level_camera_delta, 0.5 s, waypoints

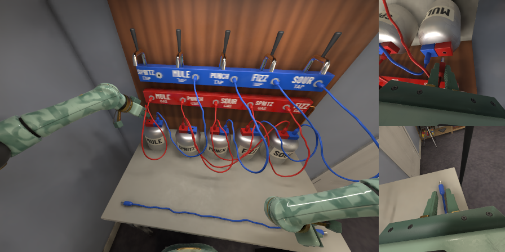R 435 562 68, 79 60 -11, -13 -1 -99, 21. L -214 390 490, 33 79 52, -84 0 54, 14. Base. Camera 615, 0 69 72, 100 0 0

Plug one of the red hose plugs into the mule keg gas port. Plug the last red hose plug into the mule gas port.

R503501499500500500500 L500500500500500500486 B500500500
